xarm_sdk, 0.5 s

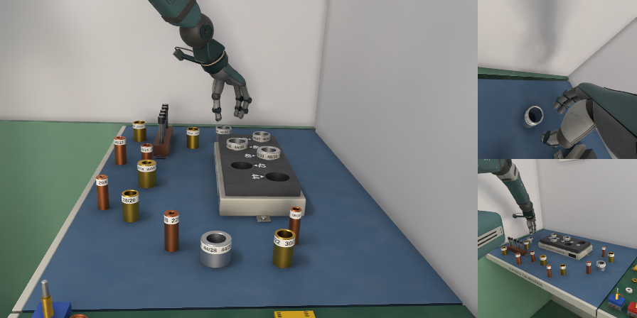R 776 172 79, 0 0 -100, 98 22 0, 49, tips 15 15 125, 24 79 125, 6 79 125. Camera 284 -807 356, 45 83 -34, 89 -46 5
arm.set_servo_cartesian([775.6, 171.7, 79.5, -179.7, 0.2, 102.6])
arm.set_gripper_position(437)
arm.move_thumb(15.3, 14.9, 124.7)
arm.move_index(23.8, 79.3, 125.3)
arm.move_middle(6.3, 79.2, 125.5)

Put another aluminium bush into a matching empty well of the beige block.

arm.set_servo_cartesian([773.9, 200.1, 74.8, -179.9, -0.2, 104.6])
arm.set_gripper_position(440)
arm.move_thumb(15.5, 14.6, 124.7)
arm.move_index(23.8, 79.5, 125.3)
arm.move_middle(6.2, 79.3, 125.4)
